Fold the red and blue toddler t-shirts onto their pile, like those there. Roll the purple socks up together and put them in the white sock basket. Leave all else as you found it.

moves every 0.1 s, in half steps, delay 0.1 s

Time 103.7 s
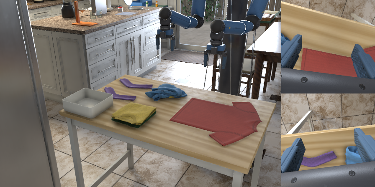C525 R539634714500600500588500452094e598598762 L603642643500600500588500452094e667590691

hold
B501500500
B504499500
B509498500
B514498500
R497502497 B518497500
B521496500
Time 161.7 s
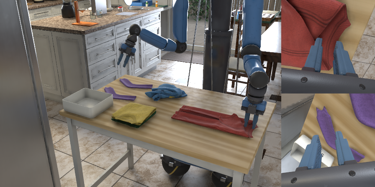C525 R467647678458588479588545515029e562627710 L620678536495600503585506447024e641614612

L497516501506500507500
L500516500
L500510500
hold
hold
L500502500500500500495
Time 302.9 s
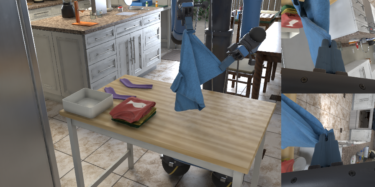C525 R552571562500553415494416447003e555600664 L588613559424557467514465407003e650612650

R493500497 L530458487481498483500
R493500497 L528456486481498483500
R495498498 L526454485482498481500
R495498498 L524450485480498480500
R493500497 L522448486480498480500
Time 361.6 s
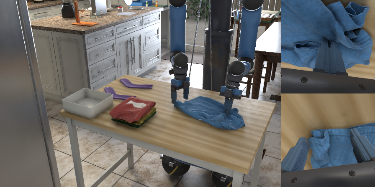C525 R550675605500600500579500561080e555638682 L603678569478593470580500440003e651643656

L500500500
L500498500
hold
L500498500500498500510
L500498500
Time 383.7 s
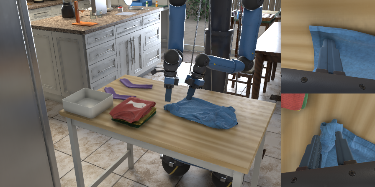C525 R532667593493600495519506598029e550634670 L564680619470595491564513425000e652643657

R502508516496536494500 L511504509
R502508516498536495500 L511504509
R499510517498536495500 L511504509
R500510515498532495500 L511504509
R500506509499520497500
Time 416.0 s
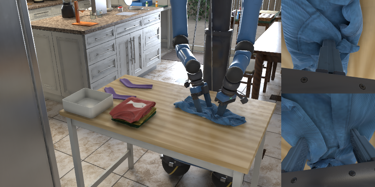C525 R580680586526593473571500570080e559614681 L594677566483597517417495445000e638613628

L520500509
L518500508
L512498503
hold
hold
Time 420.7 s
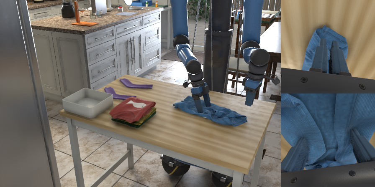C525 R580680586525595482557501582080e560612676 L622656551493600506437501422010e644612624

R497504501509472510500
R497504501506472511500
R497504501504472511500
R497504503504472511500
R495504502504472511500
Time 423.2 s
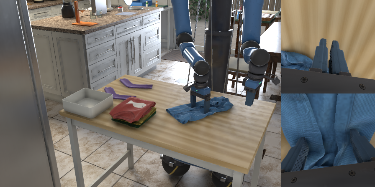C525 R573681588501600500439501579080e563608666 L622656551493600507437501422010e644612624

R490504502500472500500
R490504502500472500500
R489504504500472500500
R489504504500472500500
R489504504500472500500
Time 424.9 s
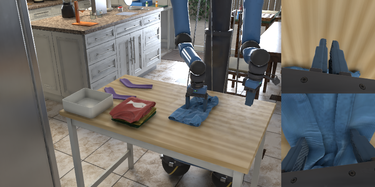C525 R569681589500600500407500536080e561608667 L622656551493600507437501422010e644612624

R497504503500490500500
hold
hold
hold
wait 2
R499480502 L486498496501498498503
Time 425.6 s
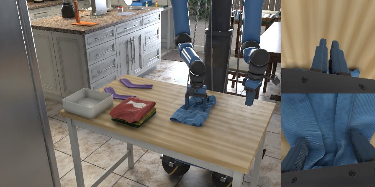C525 R568681589500600500405500530080e561609667 L622656551493600507437501422010e644612624

R499458502500502500494 L473494492502496496500
R495450498502514501500 L467492490
R489454495503528499490 L467490490501496498500
R482460492503534499500 L465490489501496498500
R476464489504534502495 L466490487501496498504
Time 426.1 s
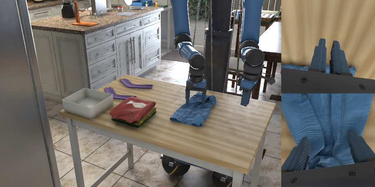C525 R567670588501600501410500543070e560608667 L615655549496600507440503420013e640609619

R472466485504534502500 L465492489
R468468484503534499495 L465490489501498498500
R468470484503534499500 L465492491503496499500
R471474482504534502495 L464490493501496498500
R472476483504536502500 L463492494501498498500
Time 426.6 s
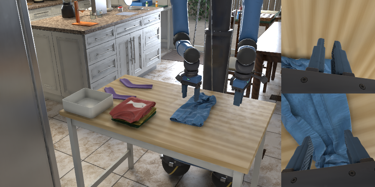C525 R558661584501600503429498570055e557605661 L605652546497600509443506418017e635606614

R472476483504536502495 L463492494501498498503
R472476483502536501500 L462492496501496498500
R472478483503536499495 L461492498501496498505
R471480482504536500500 L461492498501496498500
R471480481504536502495 L461492498501496498500
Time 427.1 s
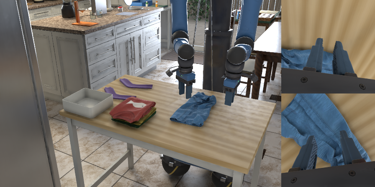C525 R552656580502600506454496589045e555602656 L596651545499600510445507417022e630603611

R474482480502538501500 L461494500
R474484480502538501495 L460494502503498499500
R476486480504536502500 L462494503503496499500
R480486480504536500500 L462492503501496498503
R481488478503536499500 L461494504
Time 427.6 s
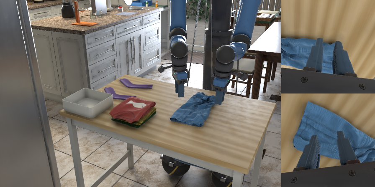C525 R544651574504600508488493599035e551596649 L585649545500599511448510415022e624598608

R484490477502534501496 L458494505501498498500
R485490480502534501500 L460496506
R485488480502534501500 L459496508501498498500
R485490480502534501500 L459496508501496498500
R486492478502534501495 L458494510
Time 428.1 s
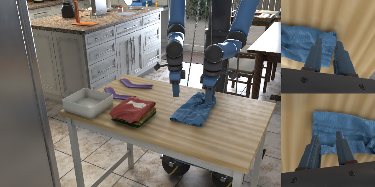C525 R539648569507599509521490597031e547589643 L574648546502599512450511414025e617594606

R487494479503534499500 L460496511501496498500
R488496482503532499500 L460496511
R492498488502520501500 L475498506
R497498497
hold
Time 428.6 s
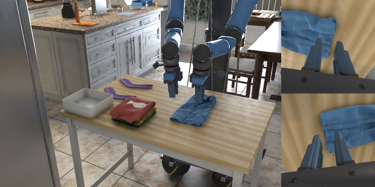C525 R536647564509599509548488587026e545582637 L564647549503599512452512413025e611589605

hold
hold
hold
R500504500 L500504500
R500514500e500514500 L500514500e500514500
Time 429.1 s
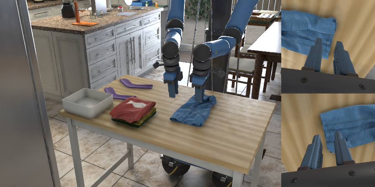C525 R536647564509599509548488587026e545582637 L564647549503599512452512413025e611589605

R500528500e500534500 L500530500e500532500
R502542501e500544500 L500544500e500542500
R500552500e500542500 L500552500e500542500
R500550500e500540500 L500548500e500540500
R500542500e500540500 L500540500e500540500
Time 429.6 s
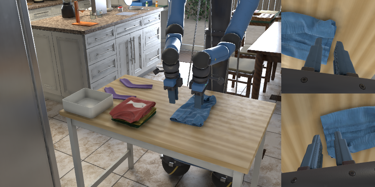C525 R536658564509599509548488587026e545592637 L564658549503599513452512413025e611600605

R500538500e500540500 L500538500e500540500
R500538500e500540500 L501538503e500540500
R500538500e500540500 L502538501e500540500
R500536500e500542500 L500536500e500540500
R500528500e501544503 L500528500e500540500
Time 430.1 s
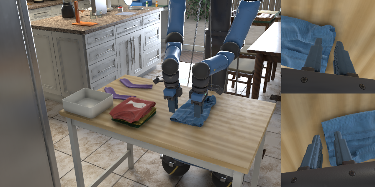C525 R536668563509599509548488587026e545601637 L564668549503599513452512413025e611608605

R499516502e501530503 L500514500e500526500
R501504503e500510500
hold
hold
R500500500
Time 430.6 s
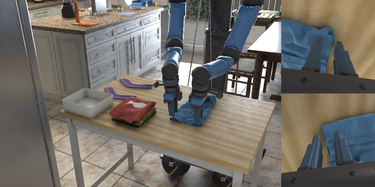C525 R536672564509599509548488587026e545607637 L564672549503599512452512413025e611614605

L499502502
R502506501 L497508501
R505516502499500502500 L497518501
R507522503 L498522499497500501500
R505524504499498502500 L498524499
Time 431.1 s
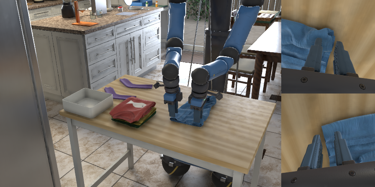C525 R537674564508599508548489587026e545607637 L563674549503599513452512413025e611614605

R503526503 L498526499
R502526501499500502500 L500526500
R500522500 L500522500
R500518500 L500518500
R502510501 L500510500
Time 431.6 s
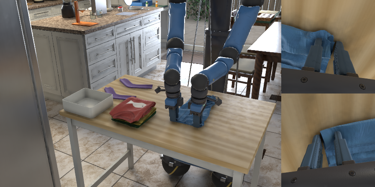C525 R537681564507599508547490587026e546607637 L563681549502599512452511413025e611614605

hold
hold
R500504500500500500495 L500506500500500500496
R500504500
hold
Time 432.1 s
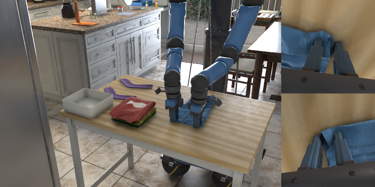C525 R537681564507599508547490587026e546606637 L563681549502599511452511413025e611614605

hold
R500506500500500500496 L500506500501500498495
hold
R500506500500500500495 L501506503500500500495
R502506501
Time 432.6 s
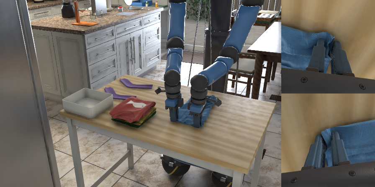C525 R538681564507599508547490587018e546607637 L563681549503599511452511413017e610613604

R501506503500500500496 L501506503500500500497
R501506503
R501506503500500500497 L503506503500500500497
hold
R501506503 L503508503
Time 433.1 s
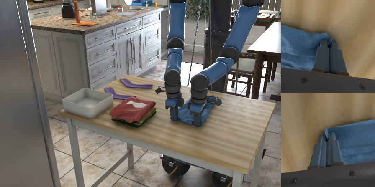C525 R538681565507600507547490588005e546608638 L563681549503599511452511413005e611615605

R502506505
L503508503
R502506505503500499490 L504508506
hold
hold
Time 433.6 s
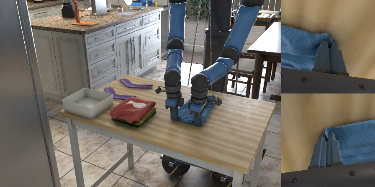C525 R538681565507599507547490587004e546608638 L564681550502599510452510413005e611615606

R501506503500500500500
hold
hold
R498494499496500500500 L502494501497498503500
R495482496490500502500 L500482496492498508500
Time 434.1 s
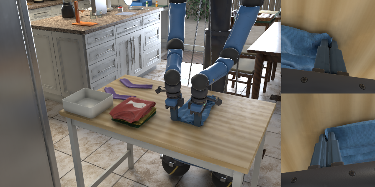C525 R538681565507599507548490587004e546609638 L564681550502599510452510413005e611615606

R493474490484500506500 L496476489489500510500
R493472486483500508500 L493472486484500511500
R493474486485500509500 L493474486483500508500
R491474485485500509500 L491474485483500508500
R491472485483500508500 L491472485485500509500
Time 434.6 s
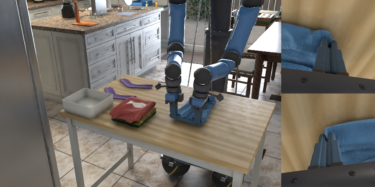C525 R536675562502600495548504588004e547616644 L563675547494600499452496412005e615621610

R491472485485500509500 L491472485485500509500
R493472486485500509500 L492472488486500507500
R494474489486500507500 L494474489488500508500
R496484494 L496484494491500505500
R499494497497500501500
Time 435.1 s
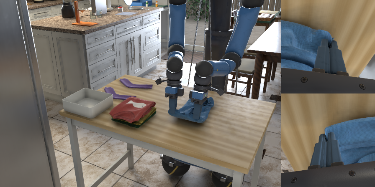C525 R534667558494598481547520586004e549620648 L560668543487598486453481414005e617624613

L500500500
hold
hold
L500498500
R499490502e500492500 L500488500e498490499
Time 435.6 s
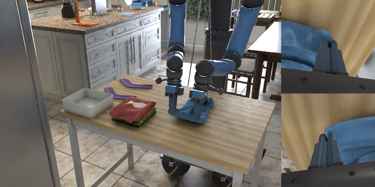C525 R534667558494598480547521586004e549620648 L560667543486598484453479414005e617624614

R500474500e500476500 L500474500e500474500
R500458500e500462500 L500458500e500462500
R502448501e500458500 L501450503e498458499
R501450503e500458500 L501450503e498458499
R500454500e500458500 L500454500e498458499
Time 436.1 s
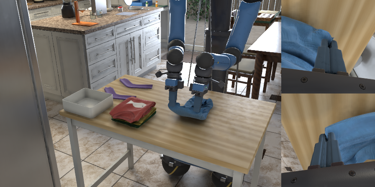C525 R534657558494598480547521586004e549613648 L560657543486598484453479414005e617617614

R500460500e500460500 L500460500e500458500
R500468500e501460503 L500470500e502460501
Re501474503 L502486501e502474501
hold
hold
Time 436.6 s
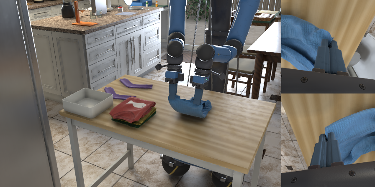C525 R534649558494598480547521586004e549602648 L560650543486598484453479414005e617607614

L498498499
hold
hold
hold
R508488517494500504500 L510488517495500502500
R517478531490500507500 L518478532491500505500
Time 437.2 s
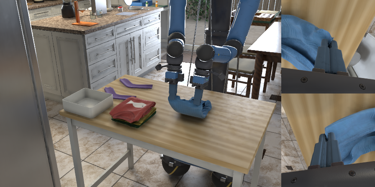C525 R534649558494598480547521586004e549602648 L560650543486598484453479414005e617607614

R522478543489500506500 L521476540489500506500
R522480543489500506500 L522478543489500506500
R522486543490500507500 L522486543489500506500
R521492540490500507500 L523492541489500506500
R523498541489500506500 L523498541489500506500
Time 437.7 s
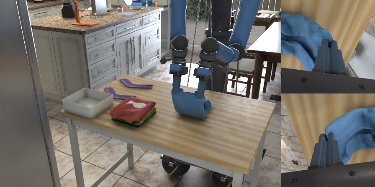C525 R540644568488595470545532583004e553613662 L566644553481595474455468417005e625616626

R523500546486500507500 L522502543489500506495
R525502548486500507500 L525502548488500508500
R526504549486500507500 L526502549486500507500
R527504547488500508500 L525504546486500507500
R525506546488500508500 L523506546488500508500
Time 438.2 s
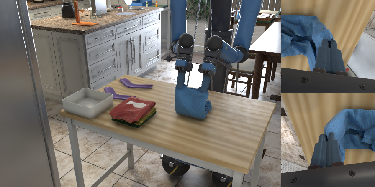C525 R546644581483589459543544579004e557621679 L572644565475590463457456421003e637623641

R522508543486500507500 L524510544489500506500
R521512540486500507500 L522512543489500506500
R521516540488500508500 L521516540488500508500
R521520540489500506500 L520520538486500507500
R522524538489500506500 L520524539487500505500
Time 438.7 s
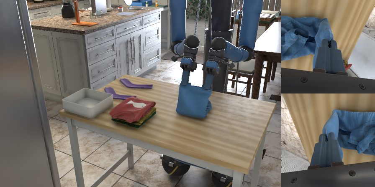C525 R553647593476582448539557573004e559625698 L579647577469583453460444427003e651626657

R522526538489500506500 L521526540489500506500
R522534543486500507500 L523532541488502508500
R522538543486500507500 L524538544485502509500
R522542543486500507500 L522542543485500509500
R521544540486500507500 L520544539486500507500
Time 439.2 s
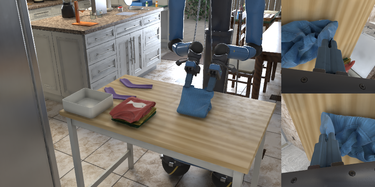C525 R559656604472574439536567565004e556626716 L585656589464574444464433435003e669624670

R518544532489500506500 L518542534489500506500
R513540525491500505500 L515540526490500507500
R511538520491500505500 L513538521491500505500
R510534517491500505500 L510534517494500504500
R507520510 L504520511497500503500
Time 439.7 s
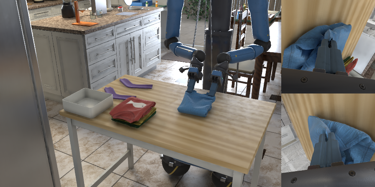C525 R564667612467566432532575558004e550624725 L590667597460566436468425442003e682619675

L501506503
hold
hold
hold
hold
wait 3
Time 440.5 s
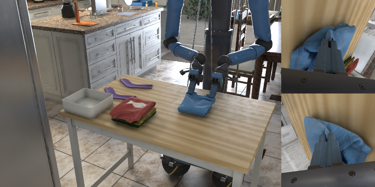C525 R564670614467564431531577556004e549624726 L590670598459565435469424443003e683619675

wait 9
R506508511503500497500 L506508511503500497500
R510514522508500497500 L511514520507500494500
R509512519511500496500 L511512520509500495500
R508508512510500493510 L507508514511500496510
R504504506506500496504 L502504505506500496505
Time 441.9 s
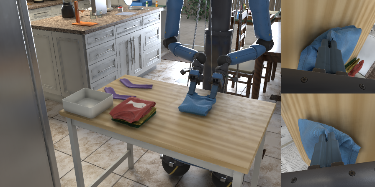C525 R566672617469570435534572561004e549624726 L592672602462570440467429438003e684618675

R499500502503500499508 L500500500501500498509
R499498497500500500500 L499498497
R499496497500500500508 L499496497500500500507
R499494497 L497494497503500499500
R499492497503500497500 L499492497505500498510
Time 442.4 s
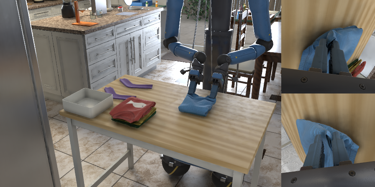C525 R566672617470571436534571562020e549624726 L592672602463571440466430438018e684619675

R504494506509500495500 L504494506509500495500
R508494517514500493500 L510494517514500493500
R513494525517500492500 L513494525517500492500
R515492526517500492503 L515494526515500491500
R513488521517500492500 L513488521515500491503
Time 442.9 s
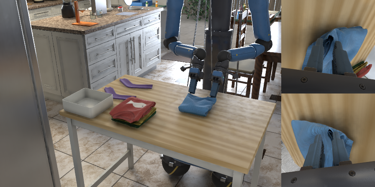C525 R568670621474579444538561569020e549624726 L594670606467579449462439430020e683619675

R507482514515500491504 L507482514517500492500
R505474509516500489500 L503474508517500490500
R503470503515500491500 L502470505515500491500
R502480501511498496500 L501480503509500495500
L502494501
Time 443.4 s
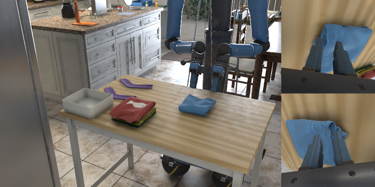C525 R570664624481588456542548577024e552625724 L596664609473588460458452423023e679620675

hold
hold
hold
hold
R486490476507500494503 L486490478508500497503
R474480451514500489506 L471480457517502492506
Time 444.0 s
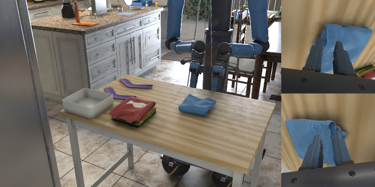C525 R570664624481588457541547578024e552625723 L596664609474588461458453423023e679621674

R468482440518500488500 L465480447519502491500
R468488440518500488503 L465488445521500492508
R471494443518500488500 L467496446521500492500
R472498446519502487500 L468500449522502490500
R473502447519502487500 L468502449522502490500
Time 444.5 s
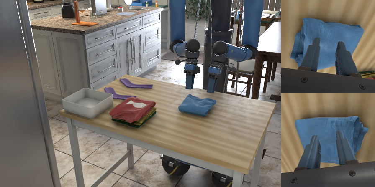C525 R562660609491595471546530584032e558626703 L587661595480595477454471416031e656626661

R473504447519500487504 L467502446522502490504
R473506448521500487500 L468504449522502490500
R474508449521502487500 L469508451522502490500
R475514454518502488500 L473514453520502489500
R478520457518502488500 L474520455520502489500
